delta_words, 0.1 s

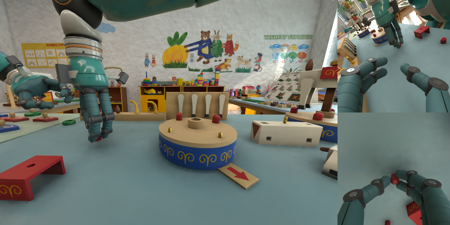R -158 95 245, 0 100 0, 77 0 -63, 8, tips 0 -14 145, 12 11 146, -12 11 146. L -309 36 329, 87 35 -34, -48 46 -75, 23, tips 0 21 146, 12 -19 147, -12 -19 147. Base. Head 6 12. Camera 127, 0 21 98, 100 0 0

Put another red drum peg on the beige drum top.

R right 17 up 30 near 5 tipaway 0 close 3t500501500i500499499m500498499 L right 0 close 1t500500500i500500500m500500500 B500500500
